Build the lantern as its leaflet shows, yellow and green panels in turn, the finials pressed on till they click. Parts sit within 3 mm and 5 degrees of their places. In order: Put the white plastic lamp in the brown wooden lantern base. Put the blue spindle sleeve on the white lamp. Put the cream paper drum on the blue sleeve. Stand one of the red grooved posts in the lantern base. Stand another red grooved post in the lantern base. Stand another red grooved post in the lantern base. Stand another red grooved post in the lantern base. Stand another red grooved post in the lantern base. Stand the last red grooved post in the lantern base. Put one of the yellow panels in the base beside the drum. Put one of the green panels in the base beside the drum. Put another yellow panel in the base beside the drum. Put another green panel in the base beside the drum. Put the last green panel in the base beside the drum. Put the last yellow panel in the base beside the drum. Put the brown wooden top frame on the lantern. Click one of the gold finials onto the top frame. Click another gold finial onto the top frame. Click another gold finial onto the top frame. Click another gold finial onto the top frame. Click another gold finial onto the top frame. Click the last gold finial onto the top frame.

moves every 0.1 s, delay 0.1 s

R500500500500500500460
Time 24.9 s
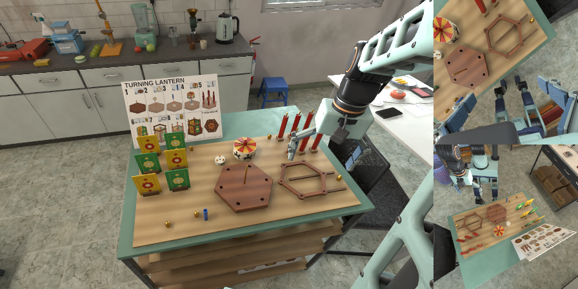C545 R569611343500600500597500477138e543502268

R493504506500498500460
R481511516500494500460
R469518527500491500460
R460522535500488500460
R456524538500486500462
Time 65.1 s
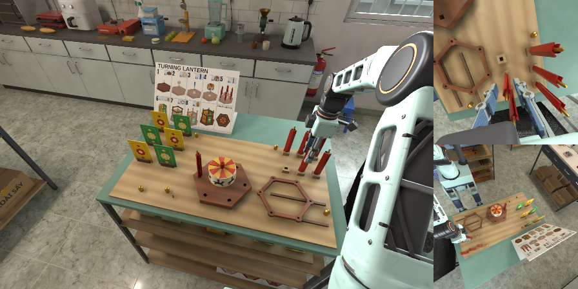C545 R585647383500600500522500598040e566531310

hold
R500500500500500499468
R500500500
R500500500500500500500
hold
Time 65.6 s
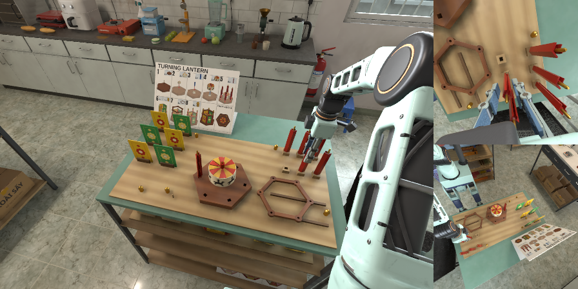C545 R585647383501600500522499598020e566531310

hold
hold
hold
hold
R500491500
R500482500
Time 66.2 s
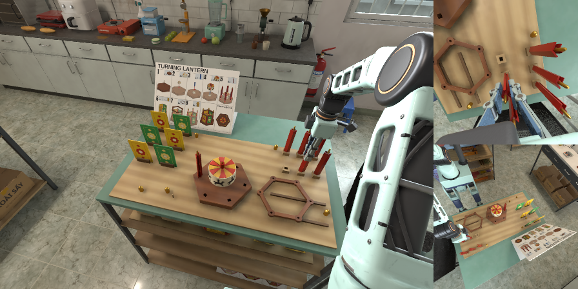C545 R585646383501600500522500598017e566531309

R500476500
R497475499
R486472496500502500500
R472470492500504500500
R457475487499506500500e473478484
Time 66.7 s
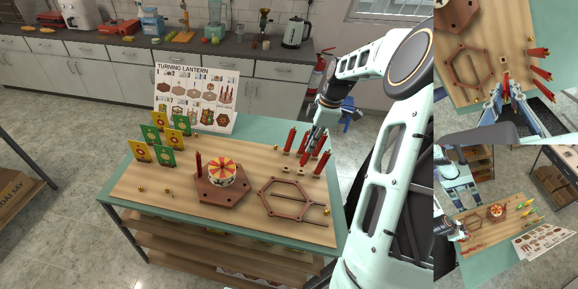C545 R579631381501600501525499597017e561523303

R447482484499508500500
R444486483499509500500
R444485483499509501500
R444485482500509501500
R444485482500509501500
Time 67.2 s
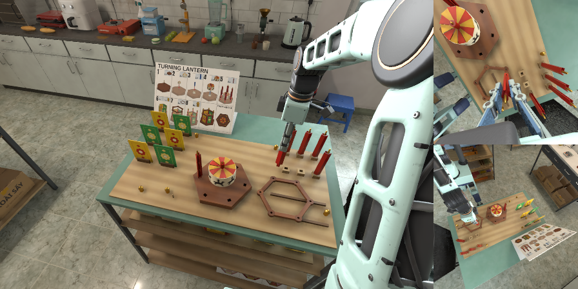C545 R549622372501600501540499591017e546513292

R444485483499509501500
R444486483499509500500
R443489483499509500500
R443492483500509501500
R443496482500509501500
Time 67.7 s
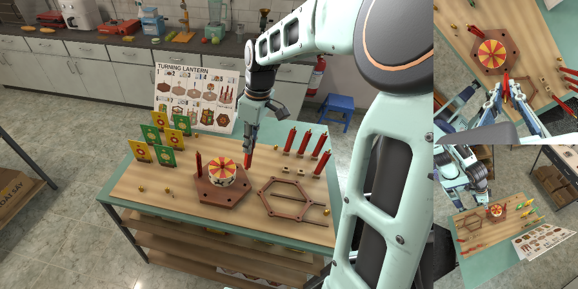C545 R518615362501600501556499583017e536508284

R443499482500509501500
R444505483500509501500
R448514485500508501500
R465532490499506500500
R482547495
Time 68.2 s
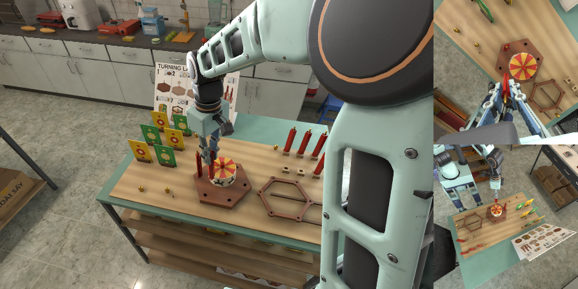C545 R491622353501600501568499574017e527509286

R493545499500501501500
R498532500
R500516499
hold
hold
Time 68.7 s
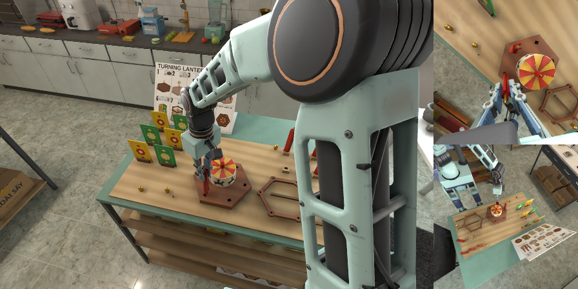C545 R489637353500600501568499573017e524513292

R500500500
hold
R500502500500500501500
R499504500
R499506501499500502500
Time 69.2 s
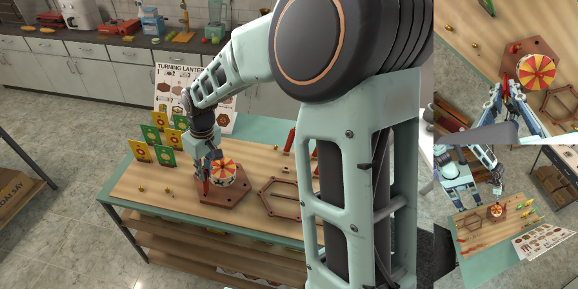C545 R488638353499600501568500573017e524514292

R499506501
R500505501
R500505500
R500506500
R500506500
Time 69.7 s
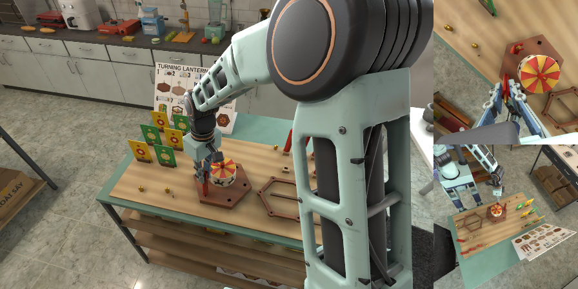C545 R488641353498600500568501573017e524515295

R500506500
R500505500
R500505500
R500506500
hold
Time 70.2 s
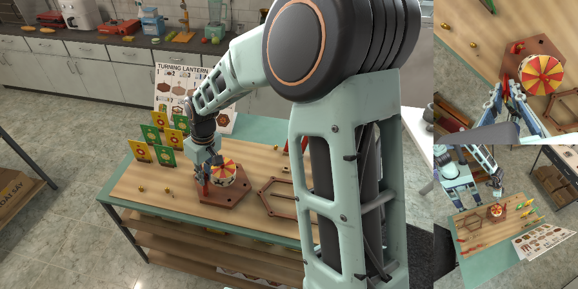C545 R488644353498600500568501573017e524516296

R500500500
hold
hold
hold
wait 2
R500500500500500500518
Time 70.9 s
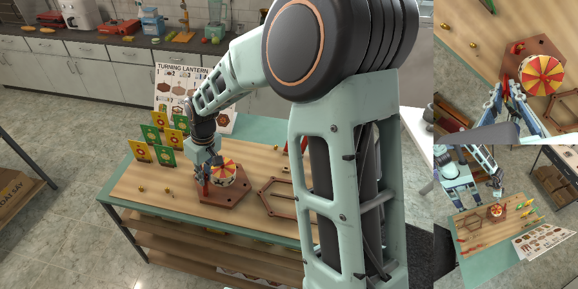C545 R488644353498600500568501573017e524516296

hold
hold
hold
R500499500
R500487500
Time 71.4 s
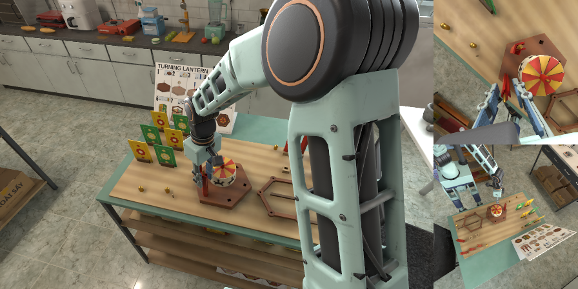C545 R488644353498600500568501573035e524516296

R500471500
R501454500
R504445500500500500505
R521454504500497500500
R543474509500494499500
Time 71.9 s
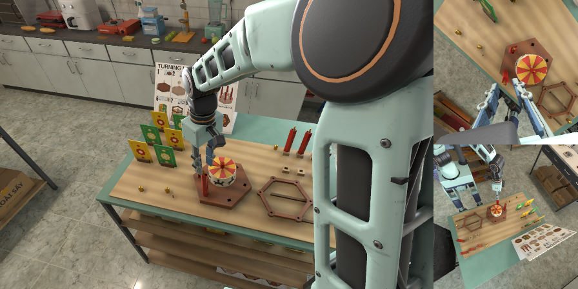C545 R492621354498600501567501574040e529509285

R557491513499492499500
R560500514499492500500
R561503515500492500500
R562504515500492499500
R562503515500491499500
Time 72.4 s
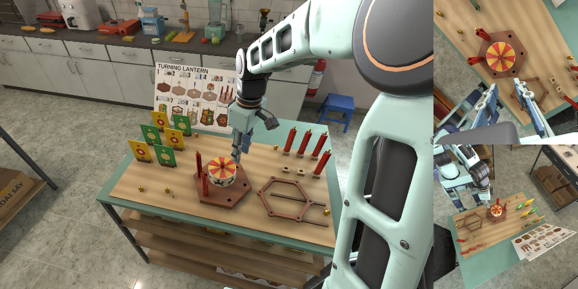C545 R525620362498600500555501583040e539508285

R561503514500491499500
R562503514500492499500
R561503514501492499500
R561504514501492499500
R561503515501492499500
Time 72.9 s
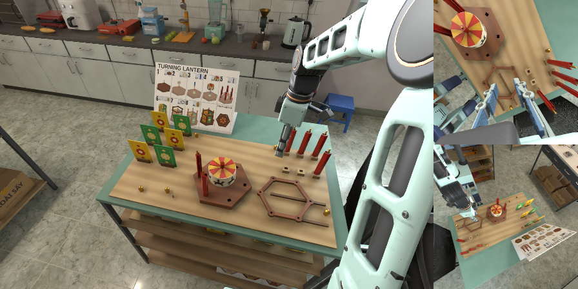C545 R558622370499600500541500591040e551513292

R561503515500492499500
R561503514500492499500
R561503514501492499500
R558504514501492499500
R545509510501494499500
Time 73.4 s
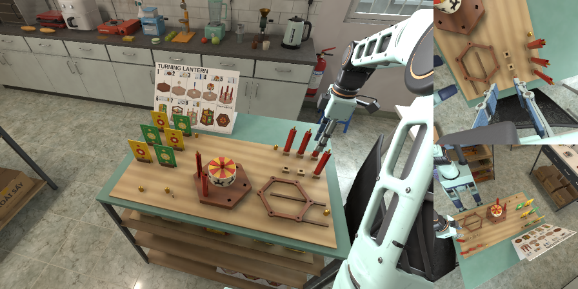C545 R591623378500600500526500597040e566522300

R529516507501496499500
R513512503
R504505501
hold
hold
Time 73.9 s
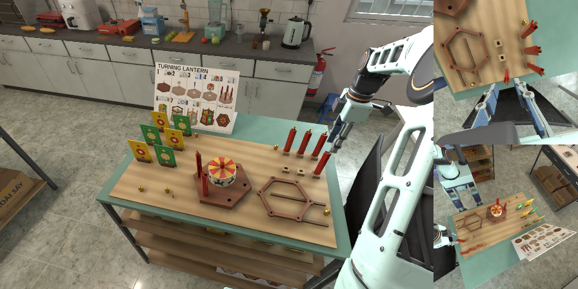C545 R599628380500600500522500597040e570526303

hold
R500507501499499500500
R500514501499498500500
R500521501
R499524500
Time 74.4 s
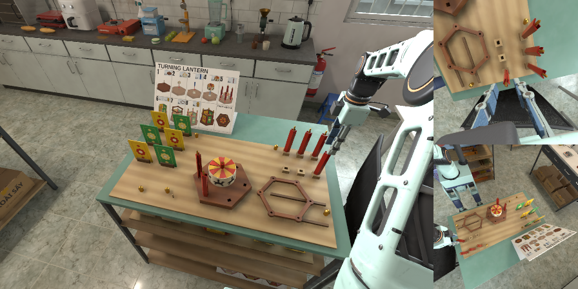C545 R599633380500600499521501598040e571529305

R500526499
R500526499
R500523500
R500520500
R500512500
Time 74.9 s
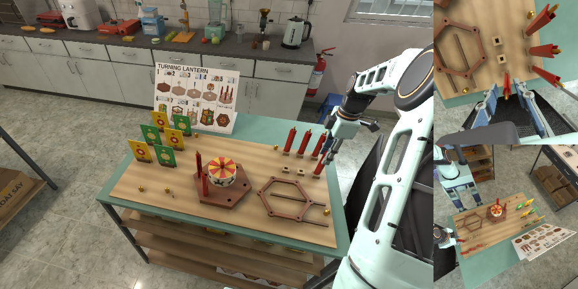C545 R599646380500600499521501598040e573533308

hold
hold
R500500500500500500468
hold
hold
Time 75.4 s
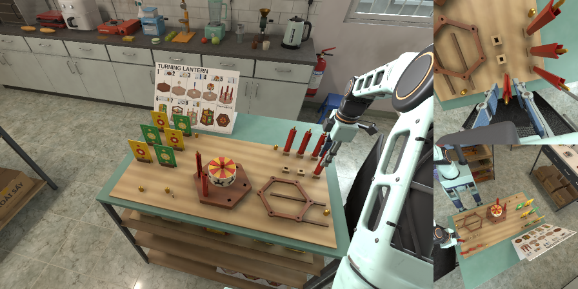C545 R599647380500600499521500598027e573534309

hold
hold
hold
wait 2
R500491500
R500482500
